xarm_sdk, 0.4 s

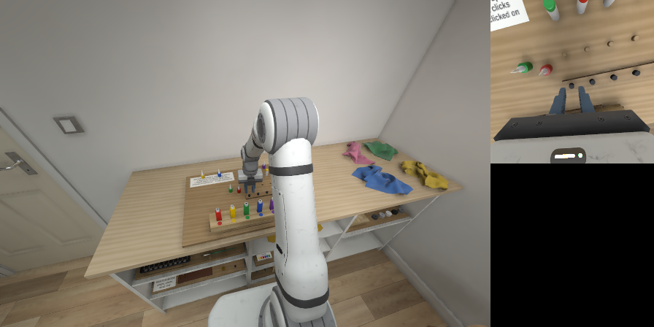R 554 -3 71, 0 0 -100, -9 -100 0, 24. Base. Camera 9 133 679, 77 -16 -62, -20 -98 0
arm.set_servo_cartesian([554.1, -2.5, 70.8, 179.9, -0.3, -5.4])
arm.set_gripper_position(187)
base.move(0.0, 0.0, 0.0)

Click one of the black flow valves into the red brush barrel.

arm.set_servo_cartesian([554.4, -2.1, 53.1, 179.9, -0.3, -5.4])
base.move(0.1, 0.0, 0.0)
